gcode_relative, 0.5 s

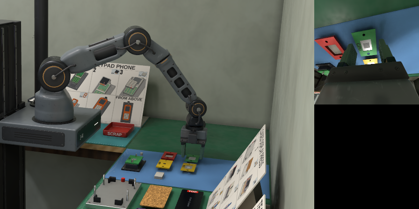R 554 171 29, 0 0 -100, 100 -1 0, 59. Base. Camera 739 -1734 692, -17 96 -24, 98 19 5

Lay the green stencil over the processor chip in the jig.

G91 G1 X0.3 Y0.1 Z-7.9 A0.0 B0.0 C0.0 S55.1
